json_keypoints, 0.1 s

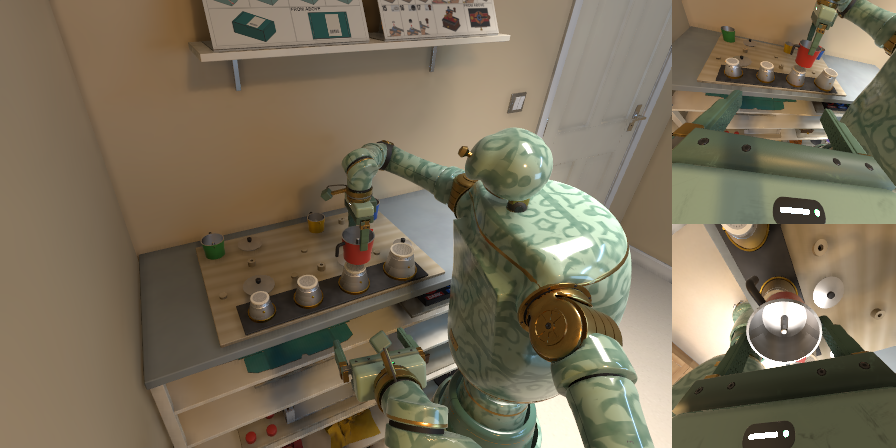R 387 -224 1045, -1 -1 -100, 21 -98 0, 93. L 405 182 1088, 16 -94 -32, -98 -17 3, 110. Base. Camera 490 650 1637, -4 -85 -53, -100 5 0
{"right": {"points": [388.3, -223.7, 1164.9, 375.3, -169.4, 1044.7, 399.4, -279.3, 1045.1]}, "left": {"points": [385.9, 293.9, 1125.7, 340.7, 170.3, 1089.4, 468.7, 192.9, 1086.0]}, "base": [0.0, 0.0, 0.000]}

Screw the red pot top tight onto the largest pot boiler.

{"right": {"points": [383.5, -224.8, 1167.1, 372.4, -175.0, 1047.0, 395.3, -275.0, 1047.2]}, "left": {"points": [381.7, 293.1, 1127.4, 336.7, 169.5, 1090.9, 464.7, 192.2, 1088.1]}, "base": [-45.3, -2.1, -0.058]}
